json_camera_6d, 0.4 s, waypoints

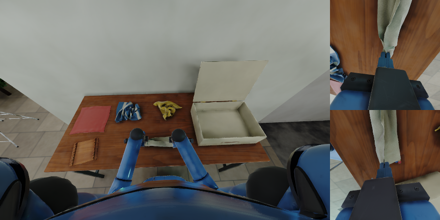R 71 229 789, -1 42 91, -5 -91 42, 2. L -159 235 816, -1 44 90, 4 90 -43, 2. Base. Camera 858, 0 -60 -80
{"right": {"position": [0.071, 0.229, 0.789], "rotation": [-0.999, 0.041, -0.027, -0.049, -0.908, 0.415], "gripper": 0.002}, "left": {"position": [-0.159, 0.235, 0.816], "rotation": [0.999, -0.026, 0.026, 0.035, 0.900, -0.435], "gripper": 0.002}, "base": [0.000, 0.000, 0.000]}

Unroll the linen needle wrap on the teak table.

{"right": {"position": [0.073, 0.248, 0.780], "rotation": [-0.999, 0.039, -0.029, -0.047, -0.918, 0.393], "gripper": 0.004}, "left": {"position": [-0.161, 0.249, 0.811], "rotation": [0.999, -0.030, 0.029, 0.040, 0.906, -0.422], "gripper": 0.000}, "base": [0.000, 0.000, 0.000]}
